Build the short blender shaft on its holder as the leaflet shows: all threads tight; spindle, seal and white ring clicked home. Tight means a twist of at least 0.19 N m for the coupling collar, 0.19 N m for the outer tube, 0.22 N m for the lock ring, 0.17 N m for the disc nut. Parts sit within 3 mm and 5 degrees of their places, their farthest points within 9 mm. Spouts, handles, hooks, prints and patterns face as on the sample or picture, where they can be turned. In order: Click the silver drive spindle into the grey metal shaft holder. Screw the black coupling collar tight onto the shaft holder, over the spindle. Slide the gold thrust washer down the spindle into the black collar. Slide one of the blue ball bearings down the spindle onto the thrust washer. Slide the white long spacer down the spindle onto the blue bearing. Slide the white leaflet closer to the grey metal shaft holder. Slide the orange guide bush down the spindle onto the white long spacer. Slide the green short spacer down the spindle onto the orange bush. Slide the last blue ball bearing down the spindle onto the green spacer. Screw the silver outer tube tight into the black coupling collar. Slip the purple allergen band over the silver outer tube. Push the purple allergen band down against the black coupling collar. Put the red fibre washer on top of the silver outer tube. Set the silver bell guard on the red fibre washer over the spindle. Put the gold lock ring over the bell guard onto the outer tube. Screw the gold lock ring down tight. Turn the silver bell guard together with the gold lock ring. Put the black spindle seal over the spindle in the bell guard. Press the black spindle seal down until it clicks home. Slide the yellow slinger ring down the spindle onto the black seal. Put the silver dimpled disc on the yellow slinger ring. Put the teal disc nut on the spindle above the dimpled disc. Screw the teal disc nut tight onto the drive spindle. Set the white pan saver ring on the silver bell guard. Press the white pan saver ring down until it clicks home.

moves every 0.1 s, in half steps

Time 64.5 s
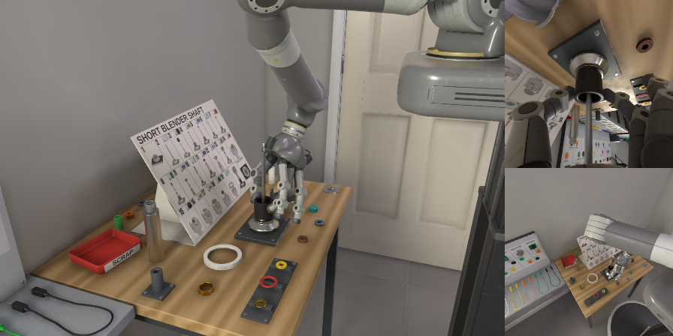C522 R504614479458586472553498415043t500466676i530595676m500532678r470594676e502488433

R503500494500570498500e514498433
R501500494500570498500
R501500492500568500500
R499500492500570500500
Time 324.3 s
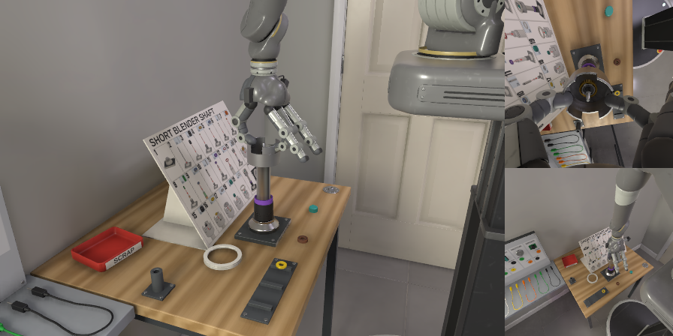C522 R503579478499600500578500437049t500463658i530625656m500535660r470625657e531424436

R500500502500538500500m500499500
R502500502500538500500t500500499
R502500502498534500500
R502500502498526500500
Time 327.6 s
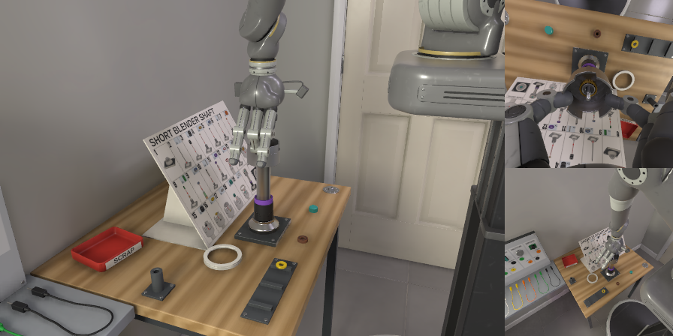C522 R503578478500600501471501404048t500463660i530625656m500535660r470625657e529429426

R502502500498532500500
R502502500498542502500
R502502500498550502500
R502502500498552502500
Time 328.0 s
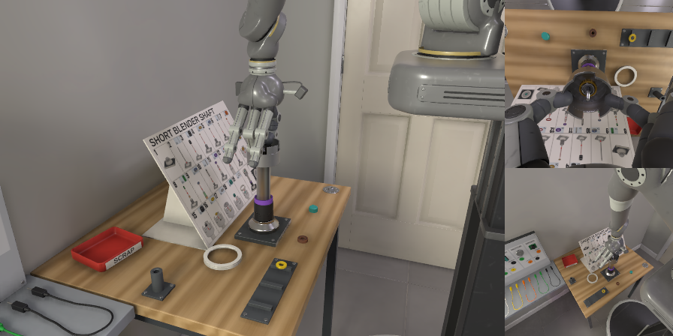C522 R503578478500600500458500409049t500463660i530625656m500534660r470625657e529429425

R502504502498554502500
R502504502498554502500
hold
hold
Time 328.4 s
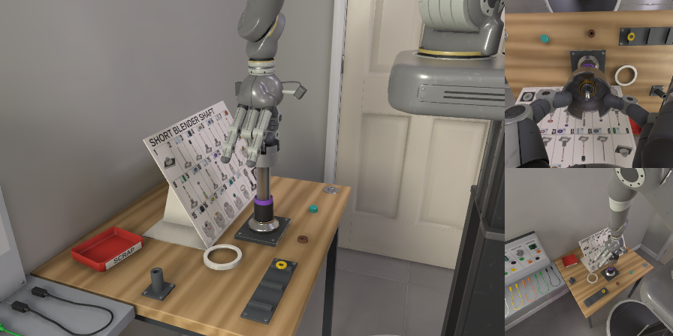C522 R503578478501600500456500410049t500462660i530625656m500534660r470625657e529430425

R502504502500532502500t500501501
R502504502500512502500m500500499
R502502502498502504500
R502504500498498502500
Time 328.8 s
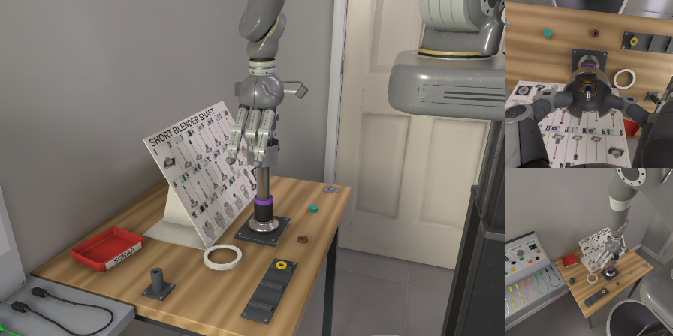C522 R503578478500600500467500406048t500463660i530625656m500534660r470625657e529429427

R502504500498500500500
R502502500498506500500
hold
hold
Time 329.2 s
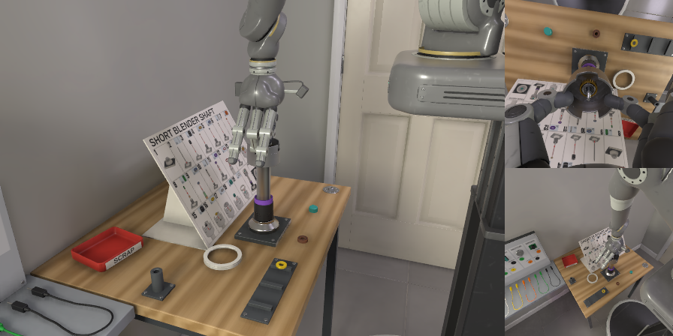C522 R503578478500600500469500405047t500464660i530625656m500534659r470625657e529429427

Rt500498501m500501501
R502498498
R502488498
R502476500
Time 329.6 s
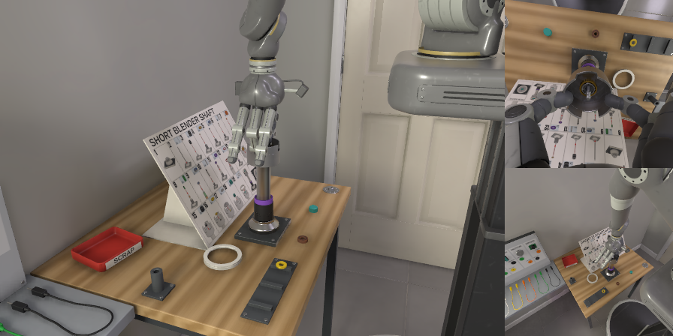C522 R503577478500600500468500405049t500463661i530625656m500535660r470625657e530428427

R502470500
R502472500
R500484500t500500499
R498494500t500501498
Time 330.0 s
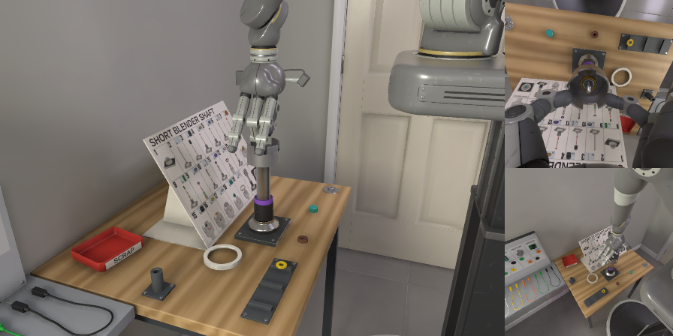C522 R503572478500600499467499405050t500462661i530625656m500535660r470625657e534425426

Rt500501497
hold
hold
R500492500
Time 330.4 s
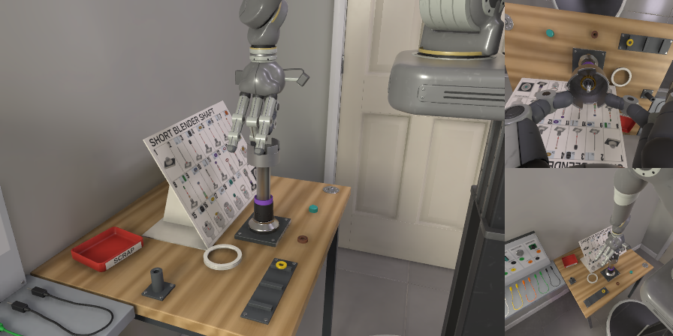C522 R503571478500600499467499405048t500463658i530625656m500535660r470625657e534425426

R500482500
R502476500
R500478500
R500488500
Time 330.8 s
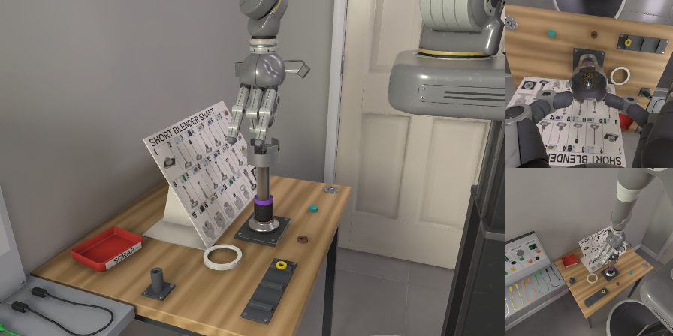C522 R503567478500600499467499405048t500463658i530625656m500535660r470625657e537422425

hold
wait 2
Rt500498503m500502502
Rt500488512m500514511
Rt500469519m500534518
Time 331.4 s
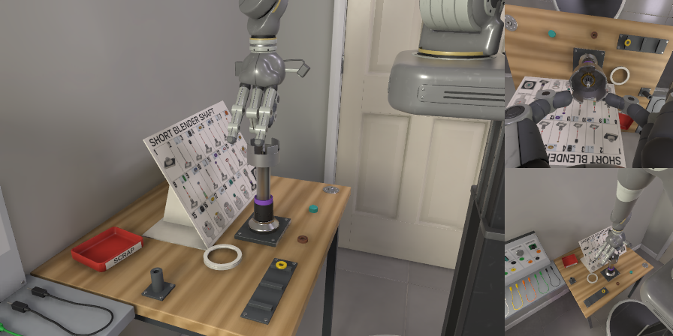C522 R503567478500600499467499405055t500460661i530625656m500539664r470625657e538422425

Rt500455517m500542516
Rt500457507m500536507
Rt500472500m500524500
Rt500486497
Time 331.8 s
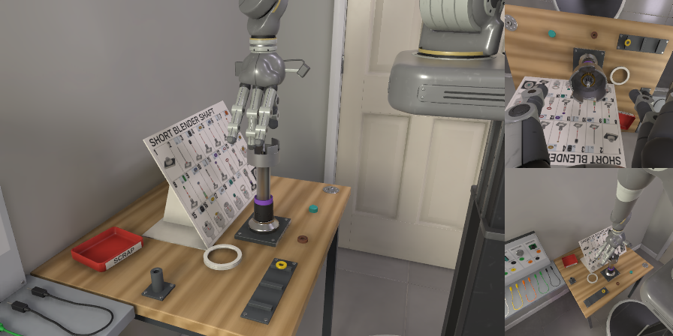C522 R503567478500600499467499405149t500413677i530625656m500585679r470625657e538422425

hold
hold
R499498510
R496494524t500504500m500496500
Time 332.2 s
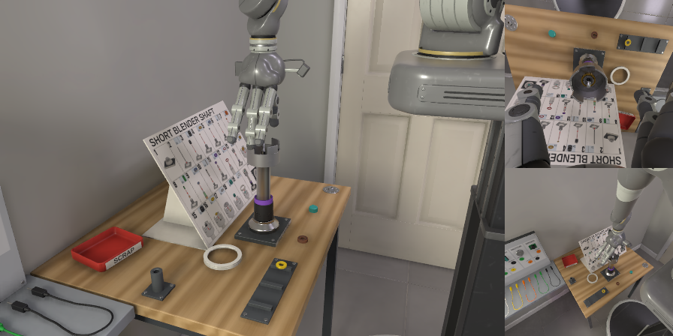C522 R503567479500600499468499405153t500408676i530625656m500590678r470625657e538422425

R492490547500496500500t500512500m500488500
R490488567500492502500t500512500m500488500
R489484583500486502500t500511500m500489500
R490482591500480502500t500508500m500489500
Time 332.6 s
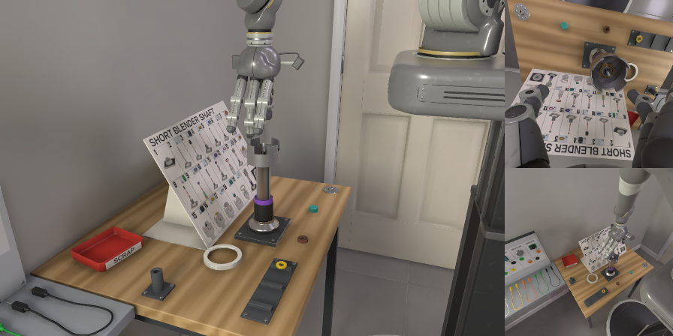C522 R501564492499600499474499404134t500420676i530625656m500577678r470625657e533423433

R488480593498476502500t500507500m500489500
R488478593498474502500t500506500m500489500
R486478594500476502500t500506499m500489499
R484480590500478502500t500507500m500489500
